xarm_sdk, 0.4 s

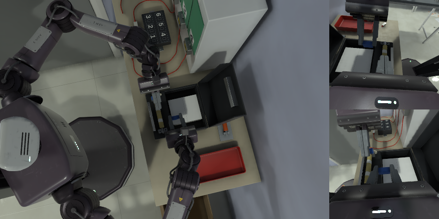R 493 -139 119, 28 77 -57, 94 -34 0, 31. L 462 -63 125, -27 -73 -62, -94 34 0, 0. Base. Camera 361 -239 1248, 10 13 -99, 84 -54 1
right.set_servo_cartesian([492.9, -139.2, 118.6, -180.0, -54.9, 70.2])
right.set_gripper_position(237)
left.set_servo_cartesian([462.3, -63.1, 124.8, 179.8, -51.3, -109.8])
left.set_gripper_position(1)
base.move(0.0, 0.0, 0.0)

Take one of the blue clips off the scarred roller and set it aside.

right.set_servo_cartesian([523.6, -132.3, 84.0, -180.3, -54.7, 70.1])
right.set_gripper_position(0)
left.set_servo_cartesian([484.3, 5.2, 127.1, 179.8, -55.1, -109.7])
left.set_gripper_position(384)
base.move(-0.3, 0.3, 0.0)
